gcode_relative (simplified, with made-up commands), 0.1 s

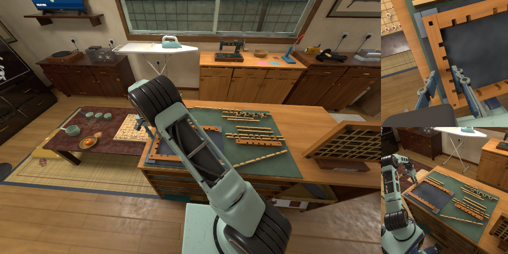R 470 400 68, 0 -11 -99, 1 -99 11, 42. Base. Head 5 48. Camera -1 142 694, 67 6 -74, 9 -100 0

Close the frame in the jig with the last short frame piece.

G91 G1 X0.3 Y-10.1 Z4.1 A0.0 B0.0 C1.5 S41.7
